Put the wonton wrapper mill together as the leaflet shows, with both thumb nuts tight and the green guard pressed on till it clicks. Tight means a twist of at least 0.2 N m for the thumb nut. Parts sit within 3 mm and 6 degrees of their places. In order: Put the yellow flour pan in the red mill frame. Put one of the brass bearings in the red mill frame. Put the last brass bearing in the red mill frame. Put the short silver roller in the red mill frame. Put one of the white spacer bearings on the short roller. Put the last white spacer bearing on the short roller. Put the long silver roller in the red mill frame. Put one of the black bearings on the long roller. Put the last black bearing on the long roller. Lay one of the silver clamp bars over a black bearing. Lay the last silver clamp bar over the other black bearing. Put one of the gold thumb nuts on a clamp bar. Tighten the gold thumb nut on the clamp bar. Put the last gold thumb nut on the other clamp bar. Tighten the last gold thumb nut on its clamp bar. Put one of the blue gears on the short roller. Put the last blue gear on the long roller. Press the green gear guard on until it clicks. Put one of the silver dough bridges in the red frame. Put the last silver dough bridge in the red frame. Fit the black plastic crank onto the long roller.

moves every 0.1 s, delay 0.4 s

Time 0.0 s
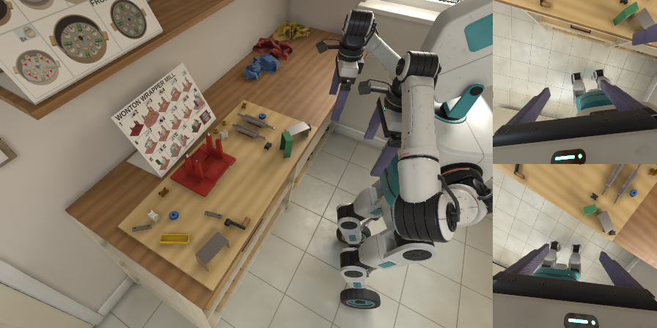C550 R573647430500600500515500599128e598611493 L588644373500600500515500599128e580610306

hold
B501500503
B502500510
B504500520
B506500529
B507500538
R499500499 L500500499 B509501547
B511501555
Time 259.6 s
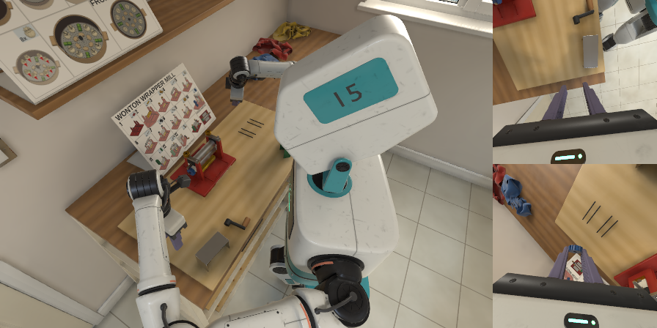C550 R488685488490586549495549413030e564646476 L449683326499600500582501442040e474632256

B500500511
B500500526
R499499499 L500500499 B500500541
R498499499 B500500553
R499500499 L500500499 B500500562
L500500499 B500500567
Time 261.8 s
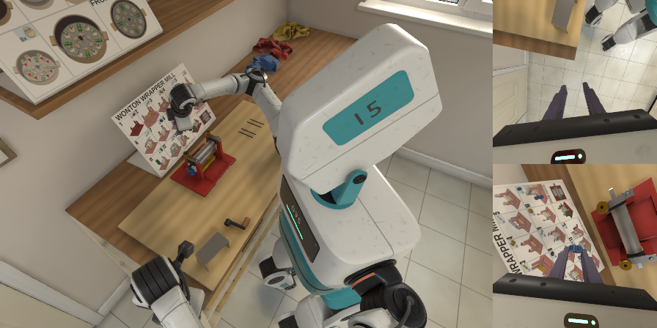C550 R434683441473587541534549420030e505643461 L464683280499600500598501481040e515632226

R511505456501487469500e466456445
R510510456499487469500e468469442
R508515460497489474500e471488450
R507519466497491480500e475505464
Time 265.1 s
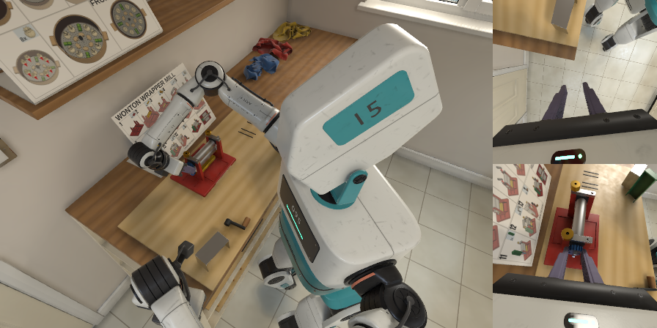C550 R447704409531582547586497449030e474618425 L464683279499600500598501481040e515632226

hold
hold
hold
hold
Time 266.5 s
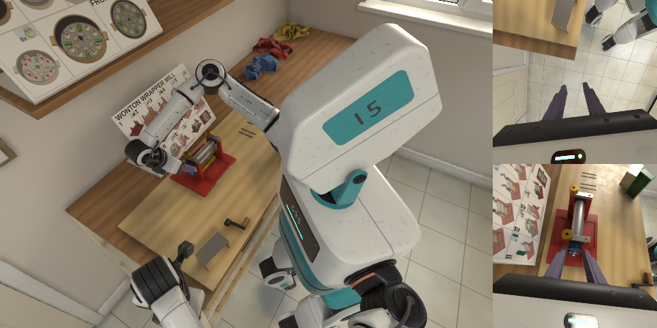C550 R445698405530583546582502443040e474614423 L464683279499600500598501481040e515632226

R509494495503531516500e513493512
R510495495503531516500e513494512
R510496495503531516500e514493511
R509496496502532515500
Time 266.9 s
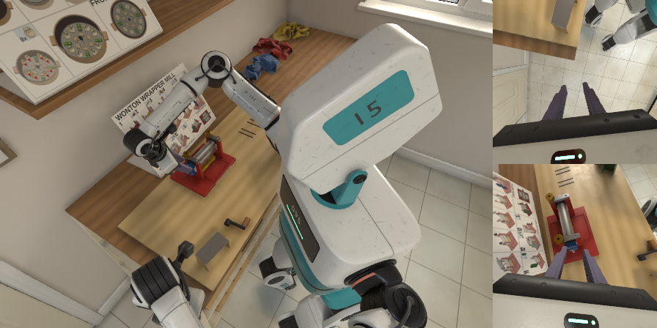C550 R447692402526588540549523416040e480608427 L464683279499600500598501481040e515632226

R509497496501533514500
R510498496501532513500
R510499496500532512500
R510499497500533512500
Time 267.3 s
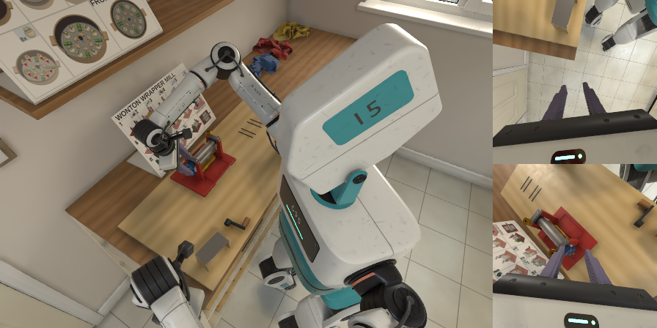C550 R451690400520592532498533406069e487605432 L464684279499600500598501481040e515633226

R510499497500533511500e516498512
R510499496499533510500
R510499497498534509500
R510500497498534509500
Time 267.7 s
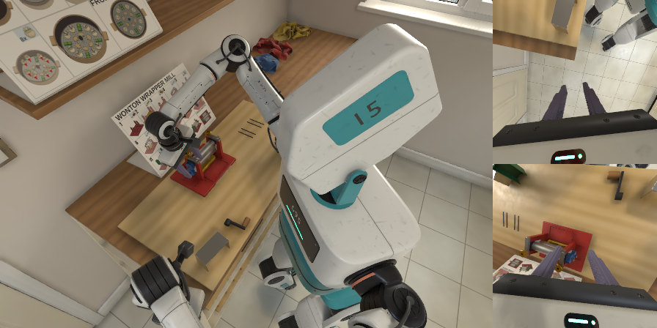C550 R455689398515596523446528421068e494602437 L464683279499600500598501481040e515633226

R511501496498534508500
R512501496497534507500
R512502497496534507500e519501512
R512504497496533506500
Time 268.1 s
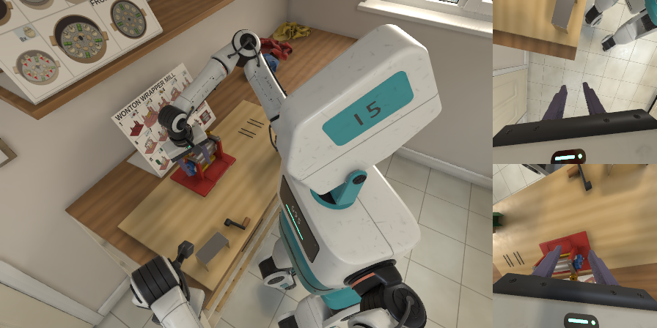C550 R460689397509598515410515459068e502601442 L464683279499600500598501481040e515633226

R512506497496529504500
R510506498497525503500
R506506499498518502500
R503505499498511501500
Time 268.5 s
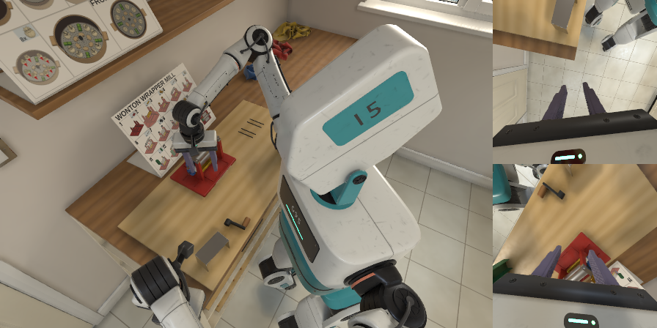C550 R464689395504600507400504503068e508601445 L464683279499600500598501481040e515633226

R502504499499506500500
R501503500500503500500
hold
R500500500500501500500
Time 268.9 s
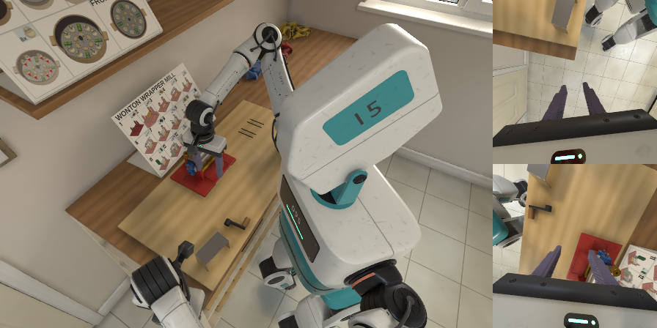C550 R469692394500600501409500542068e515600448 L464683279499600500598501481040e515633226

hold
hold
hold
B500500497
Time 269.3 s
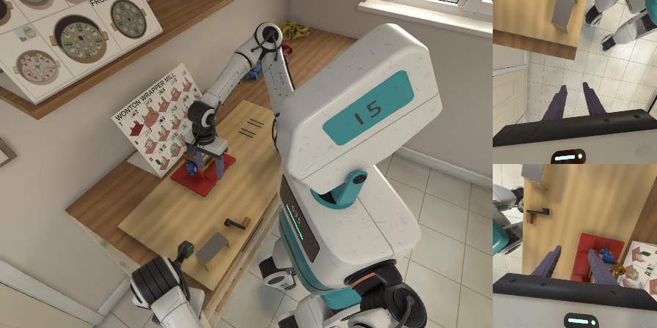C550 R469693394500600501411500546068e515600448 L464684279499600500598501481040e515632226

B500500490
B500500479
R500500501 L500500501 B500500468
B500500458
L500500501 B500500450
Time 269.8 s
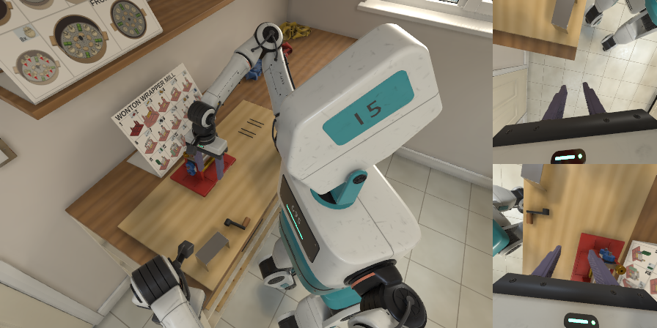C550 R469693395500600501412500547068e516600448 L463683280499600500598501480040e513632227

B500500442
R501500501 L500500501 B500500435
B500500430
B500500426
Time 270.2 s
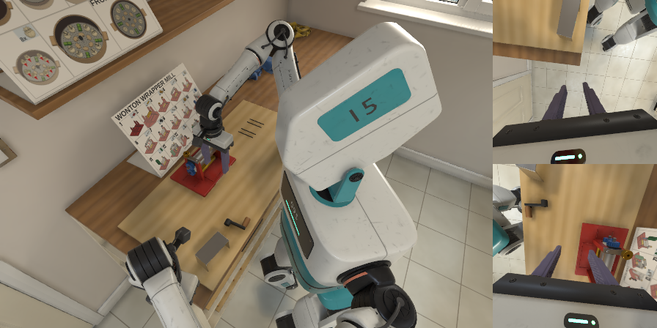C550 R476693405500600501417500556068e531600454 L458684292499600500595501469040e500632234

B500500424
B500500423
B500500424
B500500427
